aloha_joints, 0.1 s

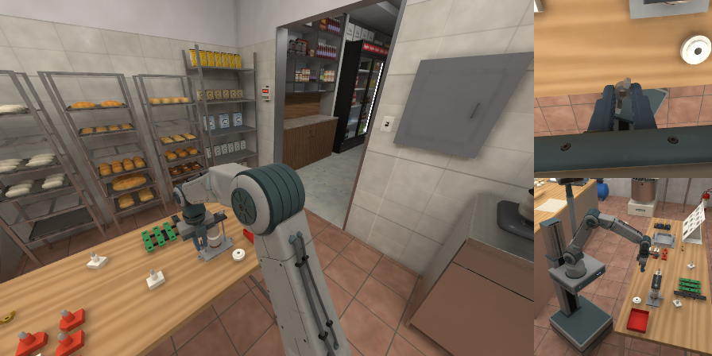R joints -15 25 15 95 -7 62 7, 519 229 179, -1 0 -100, 42 -91 0, 17. Torso joints 496. Base. Camera 10 125 696, 85 -24 -46, -27 -96 0
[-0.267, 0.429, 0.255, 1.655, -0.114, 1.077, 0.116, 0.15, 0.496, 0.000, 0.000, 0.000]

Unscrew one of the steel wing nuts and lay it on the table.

[-0.267, 0.494, 0.255, 1.731, -0.142, 0.938, 0.145, 0.00, 0.497, 0.000, 0.000, -0.001]
